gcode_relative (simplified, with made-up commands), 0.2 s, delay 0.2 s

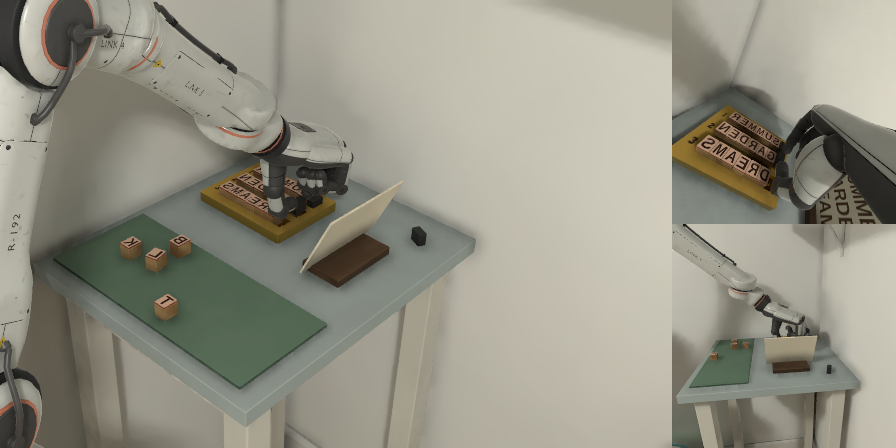R 724 40 34, 15 2 -99, 97 -21 15, 6, tips 24 47 155, 25 86 157, 9 63 96, -14 58 85, -30 57 77. Camera -270 -539 769, 74 38 -55, 49 -87 6

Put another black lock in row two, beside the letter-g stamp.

G91 G1 X-0.5 Y0.1 Z-2.5 A0.0 B0.0 C0.0 S0.0
